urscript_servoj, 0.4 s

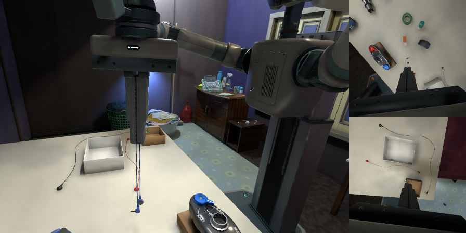R joints 106 14 -100 83 -74 86 -121, 648 -16 183, 0 0 -100, 13 -99 0, 1. L joints 115 46 -110 80 -73 91 -74, 674 377 232, 0 0 -100, 96 -27 0, 1. Torso joints 635. Camera 692 700 383, -24 -91 -33, -97 24 5
servoj([1.8422, 0.2504, -1.7441, 1.4435, -1.2983, 1.4979, -2.1096]) # right
rq_move(254) # right
servoj([2.0044, 0.8014, -1.9130, 1.4029, -1.2785, 1.5932, -1.2887]) # left
rq_move(253) # left
set_torso([0.635])

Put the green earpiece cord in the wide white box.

servoj([1.7928, 0.0204, -1.7334, 1.0419, -1.3151, 1.5278, -2.2696]) # right
rq_move(252) # right
servoj([2.0052, 0.8023, -1.9128, 1.4049, -1.2781, 1.5935, -1.2874]) # left
rq_move(247) # left
